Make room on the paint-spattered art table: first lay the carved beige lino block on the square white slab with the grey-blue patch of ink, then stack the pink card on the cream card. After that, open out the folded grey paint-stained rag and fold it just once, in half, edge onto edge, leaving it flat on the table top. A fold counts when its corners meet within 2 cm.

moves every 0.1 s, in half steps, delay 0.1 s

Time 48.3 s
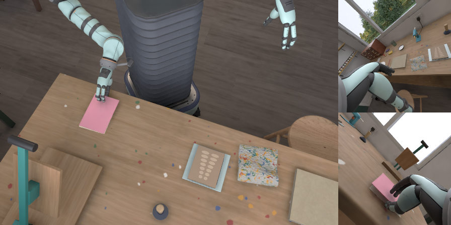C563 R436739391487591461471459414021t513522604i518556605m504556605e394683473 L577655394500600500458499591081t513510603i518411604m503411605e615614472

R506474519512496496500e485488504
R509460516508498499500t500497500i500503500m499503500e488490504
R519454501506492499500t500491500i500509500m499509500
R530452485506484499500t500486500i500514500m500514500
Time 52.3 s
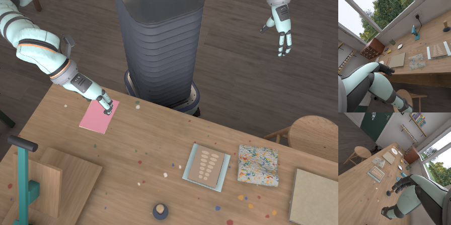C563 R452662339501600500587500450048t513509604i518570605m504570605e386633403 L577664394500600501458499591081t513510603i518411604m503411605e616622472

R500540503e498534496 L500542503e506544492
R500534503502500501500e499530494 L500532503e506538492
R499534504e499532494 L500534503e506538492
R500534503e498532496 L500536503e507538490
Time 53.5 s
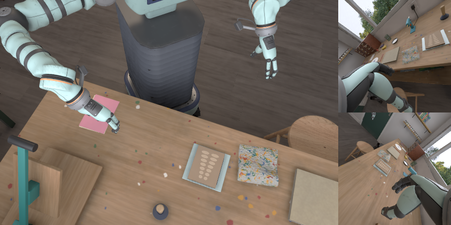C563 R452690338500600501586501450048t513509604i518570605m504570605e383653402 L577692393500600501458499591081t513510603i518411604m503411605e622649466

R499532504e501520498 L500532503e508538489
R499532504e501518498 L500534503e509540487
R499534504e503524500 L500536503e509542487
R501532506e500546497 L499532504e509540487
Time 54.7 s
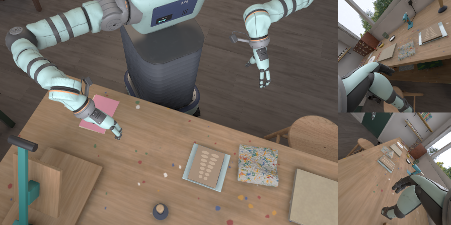C563 R452704339501600500586500450048t513509604i518570605m504570605e382672402 L576707394500600500458500591081t513510603i518411604m503411605e626664462

L500504486t500495501i500505501m500506500
L498510467t500489501i500511501m500511500
L498520440500502500500t500489501i500512501m500512500
L498528416500504500500t500488500i500511500m500512500
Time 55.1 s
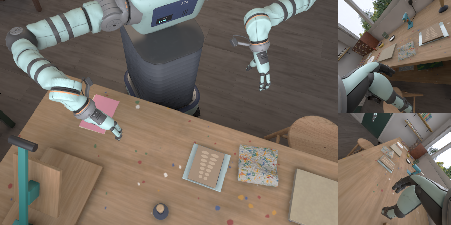C563 R452704339501600500586500450048t513509604i518570605m504570605e382672402 L576708390500600500458500591077t513505604i518417605m503416605e625666459

L496534400500504500500t500489500i500511500m500512500
L497536396497504500500t500496500i500502500m500501500
L497536393497504500500t501481498i500511499m500506499
L497534393497504500500t500496500i500503500m500504500
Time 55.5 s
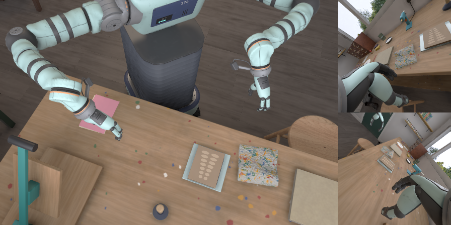C563 R452705339500600501586500450048t513509604i518570605m504570605e382672402 L576715369500600501461499592051t513493605i518429606m504429605e618675445

L498534394496504499500t501486498i500509499m500507499
L498534394496504499500t499505500i500498500m500501500
L495534394496504499500i500498500
L496534397496504499500
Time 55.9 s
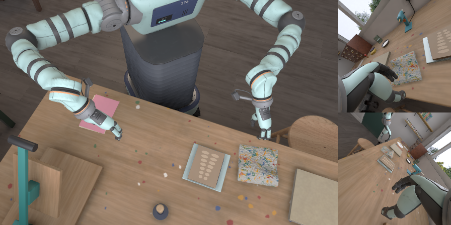C563 R452705339500600501586500450048t513509604i518570605m504570605e382672402 L575724344499600501463499593035t513482604i518436605m504433605e605682431

L496532407496504499500
L498528423
L500518451497502498500
L500510476
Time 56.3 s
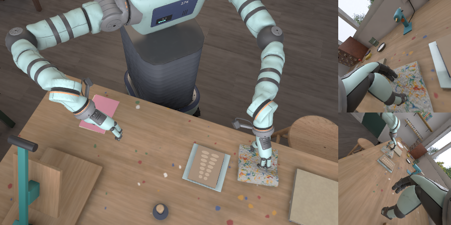C563 R452705339500600501586500450048t513509604i518570605m504570605e382672402 L574732322499600501466499594044t512489604i518433605m504432605e581685417

hold
hold
hold
hold
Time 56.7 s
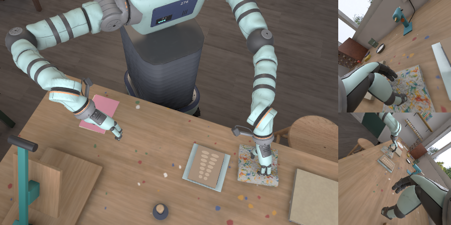C563 R452705339500600501586500450048t513509604i518570605m504570605e382672402 L574733320500600500466500594044t512489604i518433605m504432605e578685416

hold
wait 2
L501494508
L500494510
hold
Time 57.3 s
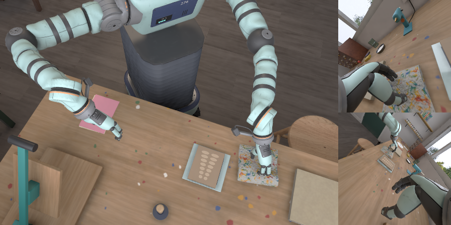C563 R452705339501600501586500450048t513509604i518570605m504570605e382672402 L574733320500600500466500594044t512489604i518433605m504432605e579685416

hold
hold
L501506506
L501516506
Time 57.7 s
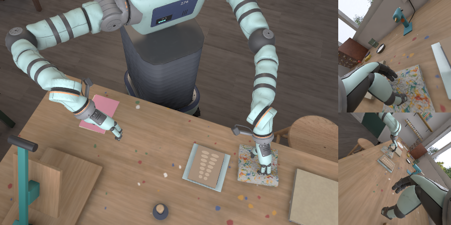C563 R452705339501600501586500450048t513509604i518570605m504570605e382672402 L574733320500600500466500594044t512489604i518433605m504432605e579686416

L499520504
L499518504
L501520506
L500518507
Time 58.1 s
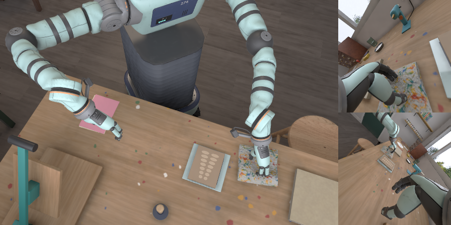C563 R452705339501600501586500450048t513509604i518570605m504570605e382672402 L574738320500600500466500594044t512489604i518433605m504432605e578688416

L501510513499502502500
L504508522499506502500m500500501
L508506537502508501500e559508524
L511506554503512500500
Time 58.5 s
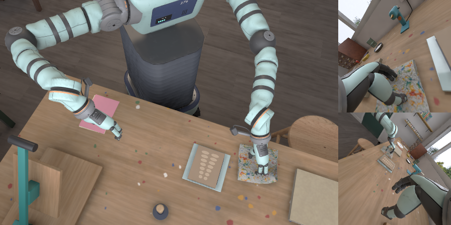C563 R452705339501600501586500450048t513509604i518570605m504570605e382672402 L575739324500600498470502595046t512489604i518430605m504431605e586690420

L511506561503514500500i500503500m500502501
L509506565503512502500i500504500
L502506560503510502500
L498506552504510501500i500505500m499503500
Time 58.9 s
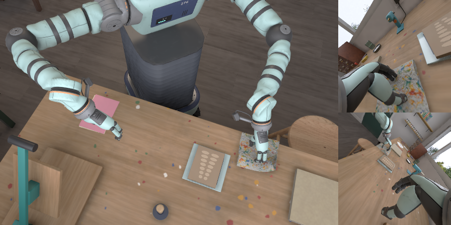C563 R452705339501600501586500450048t513509604i518570605m504570605e382672402 L576739335500600497478503597046t512489604i518430605m504431605e598691427

L497506539
L499506526504504501500i500505500
L500506514m500503500
hold
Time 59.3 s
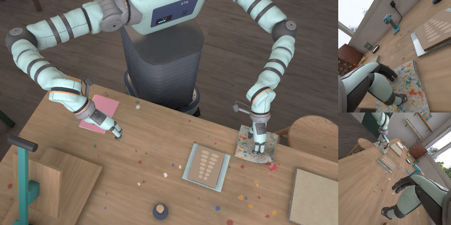C563 R452705339501600501586500450048t513509604i518570605m504570605e382672402 L576739341501600498482503598044t512489604i518432605m503432605e605691432

R500496503 L500506507503500502500i500504500
hold
hold
hold
L492506509
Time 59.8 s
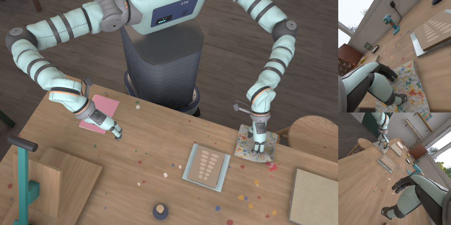C563 R452705339501600501586500450048t513509604i518570605m504570605e382672402 L575739341500600498482502598044t512489604i518433605m503433605e605691432

L478506514m501501501
L460506523
L443504529m501500501
L432504531
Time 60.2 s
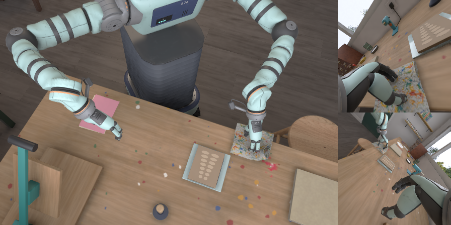C563 R452705339500600501586500450048t513509604i518570605m504570605e382672402 L571739344500600498482502598043t512489604i517433605m503434605e605692432

L427506532m500499500
L427504532i500501500
L427504532m500499500
L428504530i501500500m500499500e470500479
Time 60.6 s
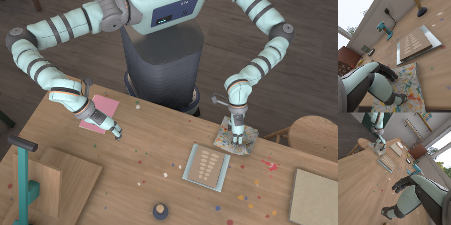C563 R452705339501600501586500450048t513509604i518570605m504570605e382672402 L554739350500600498482502598043t512489604i517434605m503433605e600693429

L425504531
L427504532
L427504532
L427504532i501500500m501500501
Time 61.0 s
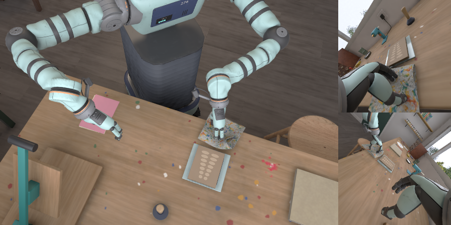C563 R452705339501600501586500450048t513509604i518570605m504570605e382672402 L540739355500600498482502598044t512489604i518433605m503432605e595693425

L428504530i500499500
L428504530
L427504532
L425504531i500501500m501501500
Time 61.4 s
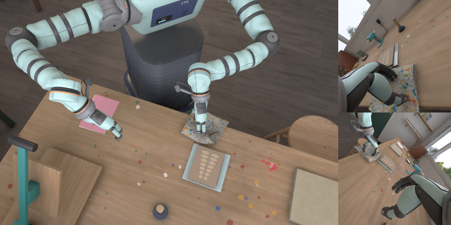C563 R452705339500600501586500450048t513509604i518570605m504570605e382672402 L524739361500600498482502598045t512489604i518432605m503431605e586694421

L427504527502504501500m501502500
L430504520502512501500
L434502510504520501500
L439502497504532501500
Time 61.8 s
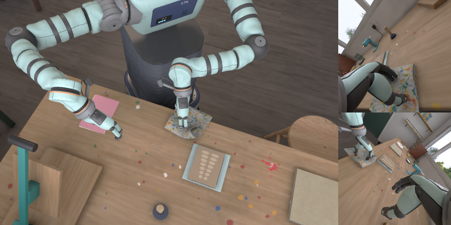C563 R452705339500600501586500450048t513509604i518570605m504570605e382672402 L509739366500600498486502599044t512489604i518433605m504432605e576694417

L446504487502542501500e476502496
L460504484500546503500
L473504483502546501500i500499501m500499501
L481504482502548501500m500498501
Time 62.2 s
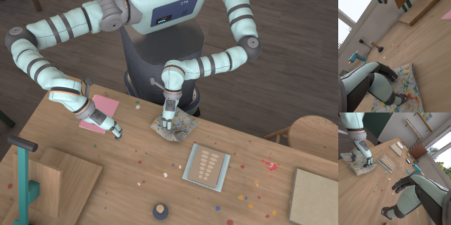C563 R452705339501600501586500450048t513509604i518570605m504570605e382672402 L497739363500600499514501599042t512489604i518434605m504435605e570694415

L484504481502548501500m500497501
L485504483500546500500i500497500m500496501
L487504481500548500500m500495501
L488504479502548501500i500496500
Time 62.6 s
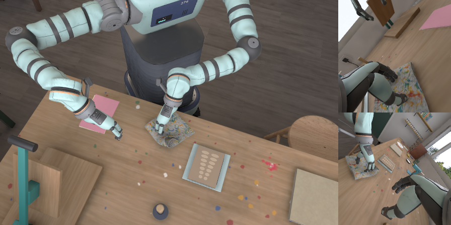C563 R452705339500600501586500450048t513509604i518570605m504570605e382672402 L493739359500600499547501588042t512489604i517435605m504435605e570694415

L490504479502548501500m500494501
L493504478500548500500
L497504476500546500500i501497500m500494501
L500504476501544498500
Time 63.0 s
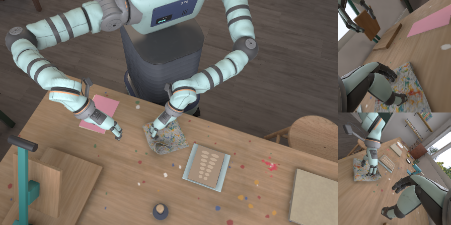C563 R452705339500600501586500450048t513509604i518570605m504570605e382672402 L491739353499600499578501563043t512489604i517432605m504434605e565695415

L499504477501542498500m500494501
L499504484501532498500m499494502
L499502492500520500500i501499501
L501496498500510500500
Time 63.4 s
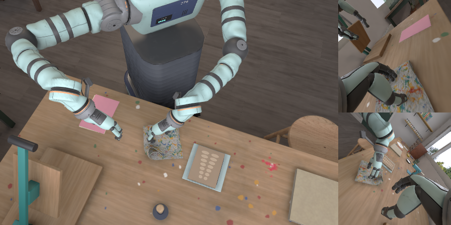C563 R452705339500600501586500450048t513509604i518570605m504570605e382672402 L491739349499600500591501541045t512489604i518431605m504433605e558695414

L502488501
L503472502i500502500
L505458506500498497500t500502501i499500500m500496500
L517454517498490499500i499500500m500501499
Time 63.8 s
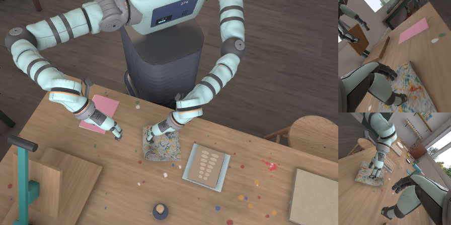C563 R452705339500600501586500450048t513509604i518570605m504570605e382672402 L491736348499600500593501537047t512489604i519430606m503428607e556693414

L534456531500480500500t500501500i500500499m500503498
L556460546502470501500m500503499
L571466559502460501500e612476522
L578470566503456500500e609470529
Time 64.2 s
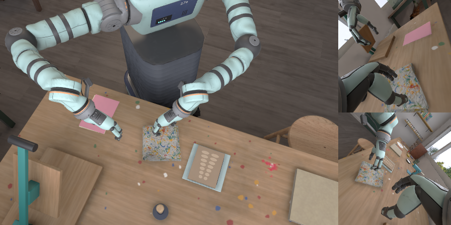C563 R452705339501600501586500450048t513509604i518570605m504570605e382672402 L500726355499600499584501554048t512491604i518431605m503430605e578688416

L580470568503454500500
L580470568501452498500
L580470568501454498500
L578470564503456500500
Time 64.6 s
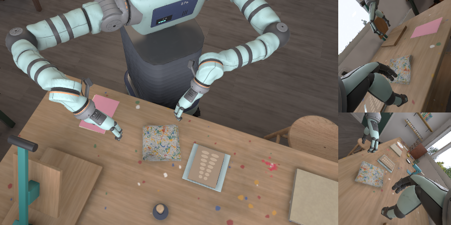C563 R452705339501600501586500450048t513509604i518570605m504570605e382672402 L517720370500600499560501580048t512491604i518431605m503430605e599680426

L569472558503460500500
L552480544503470500500
L532486527503480500500
L515492513501490498500
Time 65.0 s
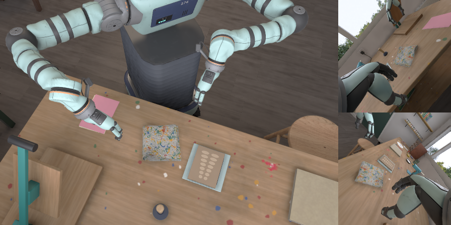C563 R452705339501600501586500450048t513509604i518570605m504570605e382672402 L530716380499600500539501592048t512491604i518431605m503430605e607675432

L505496506
hold
hold
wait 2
L500498500
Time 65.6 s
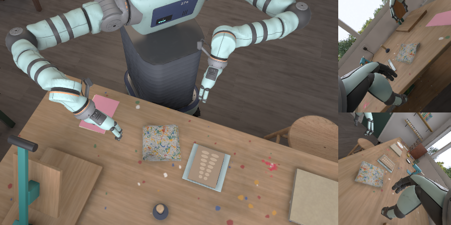C563 R452705339501600501586500450048t513509604i518570605m504570605e382672402 L532715382500600500534500594048t512491604i518431605m503430605e608673434

L501498498
hold
hold
hold
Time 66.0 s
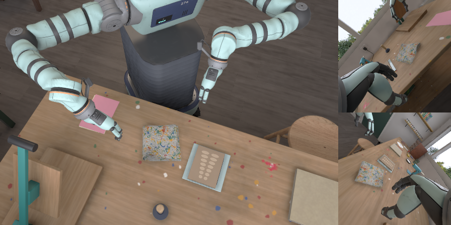C563 R452705339500600501586500450048t513509604i518570605m504570605e382672402 L532715381500600500534500594048t512491604i518431605m503430605e608673433

R499490504497500500500 L500492503
R498476506e500474503 L499476504e497480508
R500458507498500499500e501444506 L499460504498500499500e494458515
R499446509e503426507 L500446507e491444520
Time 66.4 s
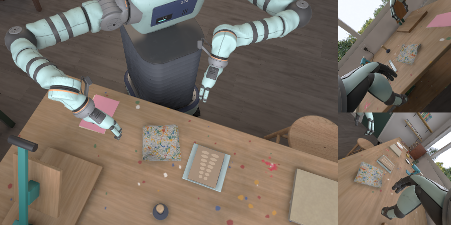C563 R452701339501600499586499450048t513509604i518570605m504570605e382671402 L532712381500600500535500594048t512491604i518431605m503430605e608671434

R499442509e504420505 L500442507e491444520
R499444504e505426503 L500446503e490446518
R499456502e502450501 L503458500e491456516
R499458502e501470498 L503460500e491458516
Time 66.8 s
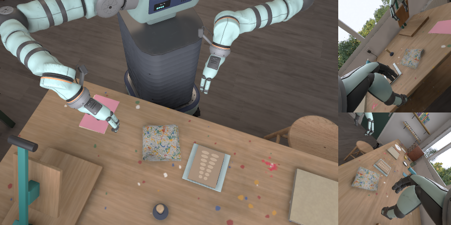C563 R452689340501600499586499450048t513509604i518570605m504570605e382654404 L531700382501600500535500594048t512491604i518431605m503430605e606658438

R500458503e502480494 L502458501e491456516
R500460503e505482493 L500460503e490458515
R500466503e505484493 L502466501e491464513
R502480501e505488493 L502480501500500503500e493476510
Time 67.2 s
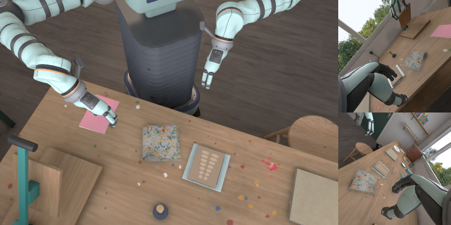C563 R452681339501600499586499450048t513509604i518570605m504570605e382647404 L531691381501600500535500594048t512491604i518431605m503430605e604647442

R503494502502500501500 L502496501e497494505
Le498504499
hold
hold
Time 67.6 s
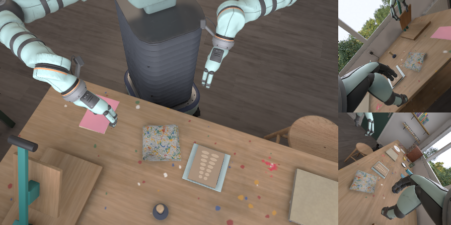C563 R452680339500600500586500450048t513509604i518570605m504570605e383645403 L532691381499600500535500594048t512491604i518431605m503430605e603645443

hold
R510506507499496502500
R525522510499492502500
R546544515500484500500 L502496501
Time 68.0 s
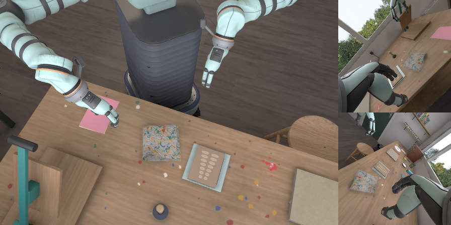C563 R454682339500600500587500452048t513509604i518570605m504570605e383646403 L531690381499600500535500594048t512491604i518431605m503430605e603645443

R561562518500476500500
R571572520499474502500
R576576521499472502500
R576576524500470500500
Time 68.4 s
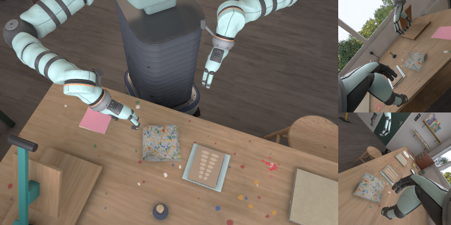C563 R467697343499600500595501468048t513509604i518570605m504570605e389658397 L532690381499600500535500594048t512491604i518431605m503430605e603645443

R576576524500472500500
R576578524499472502500
R577576522499472502500
R574576523499472502500
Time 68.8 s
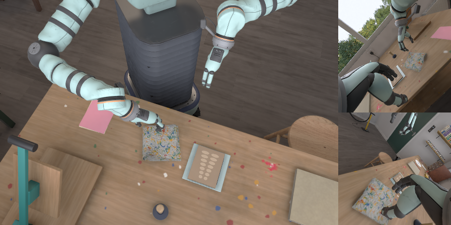C563 R484715348498600500599502490048t513509604i518570605m504570605e401673391 L532690381500600500535500594048t512491604i518431605m503430605e603644443

R570572522497474500500
R558562518498482499500
R544550514500490500500
R526532508500494500500
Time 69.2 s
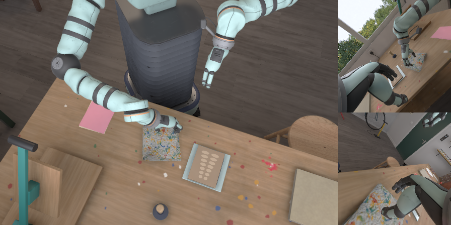C563 R499732352497600500600503507048t513509604i518570605m504570605e417687388 L532690381499600500535500594048t512491604i518431605m503430605e603644443

R513516506
hold
R500498503
hold
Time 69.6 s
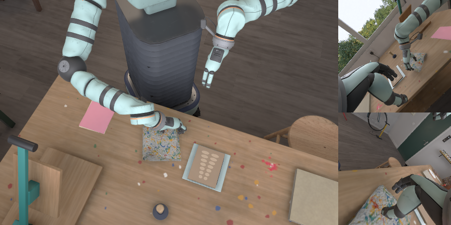C563 R501735352498600500600502508048t513509604i518570605m504570605e419688389 L532690381499600500535500594048t512491604i518431605m503430605e603644443

hold
R500506500
R500514500499500502500
R502518501
R502516501
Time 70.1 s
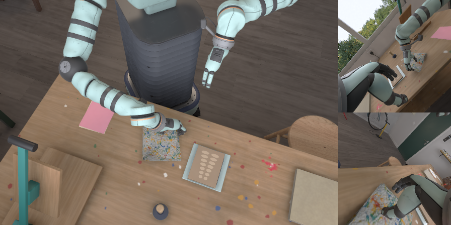C563 R501738352497600499600503508048t513509604i518570605m504570605e420689389 L532690381499600500535500594048t512491604i518431605m503430605e603644443

R500508500
hold
hold
R500498503
hold
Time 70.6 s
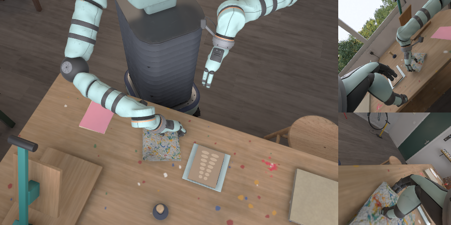C563 R501740352497600499600503508048t513509604i518570605m504570605e420690389 L532690381499600500535500594048t512491604i518431605m503430605e603644443

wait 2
R499500502t499500501
hold
Ri499500500
hold
Ri500498500m500499501
Rt500503500i500495500m500495501
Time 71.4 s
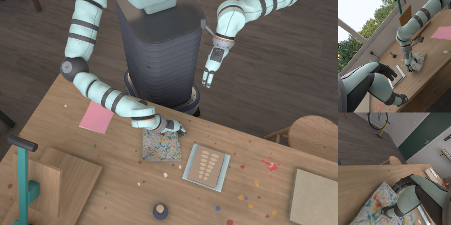C563 R501740352497600499600503508048t513509605i517570605m504570605e420690389 L532690381499600500535500594048t512491604i518431605m503430605e603644443

Rm500495500
Ri500495500m500495500
Ri500495500m500495500
Rt500503499i500495500m500495500
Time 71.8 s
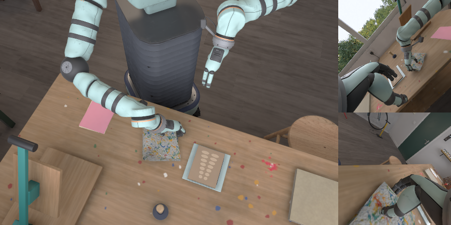C563 R501740352497600499600503508043t513510605i517565605m504566605e420690389 L532690381499600500535500594048t512491604i518431605m503430605e603644443

Rt500499500i500495500m500495500
Ri500494500m500495500
R500498503i500494500m500495500
Ri500494500m500495500
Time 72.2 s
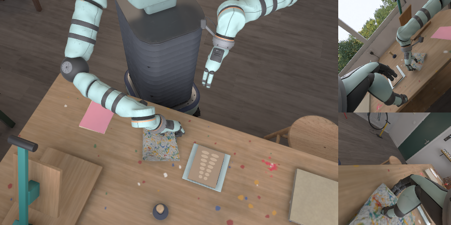C563 R501740352497600499600503508039t513509605i518559606m504560605e420690389 L532690381499600500535500594048t512491604i518431605m503430605e603644443

Ri500493500m500495500
Ri500493500m500495500
Rt500500499i500492499m500494499
Ri500491499m500494499 L500498503
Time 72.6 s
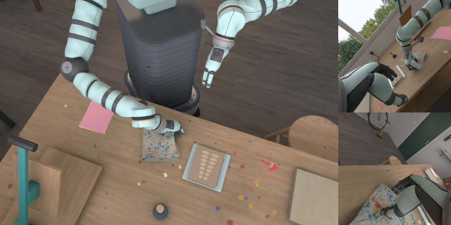C563 R501740352497600499600503508034t513507605i518554606m504555606e420690389 L532690381499600500535500594048t512491604i518431605m503430605e603644443

Ri500492499m500494500
Rt500501500i500493499
Ri500493499m500495500
Ri500493499m500495500
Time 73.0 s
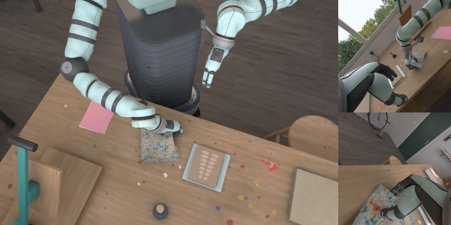C563 R501740352497600499600503508029t513506604i518546606m504549605e420690390 L532690381499600500535500594048t512491604i518431605m503430605e603644443

Ri500494499m500495500
Ri500494498m500495500
Rm500494499
Rm500494499
